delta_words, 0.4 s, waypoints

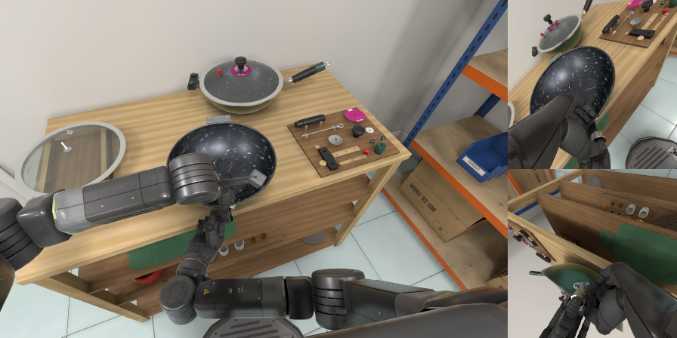R -87 561 312, 14 -40 90, 12 91 39, 0, tips 18 36 106, 19 55 107, 7 44 68, -10 41 61, -22 40 55. L -61 541 296, 10 97 -21, 0 -22 -98, 43, tips 15 -17 124, 21 -77 125, 4 -72 125, -12 -72 122, -27 -71 109. Base. Head -10 52. Camera 631, 0 79 61, 100 0 0

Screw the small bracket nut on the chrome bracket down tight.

R left 1 up 1 away 1 tipaway 0 open 2t494498500i505503500m500500505r500500503l500500503 L right 1 near 1 tipaway 0 close 14t500488498i500505500m500503500r500502500l500500500 B500499500 E499499
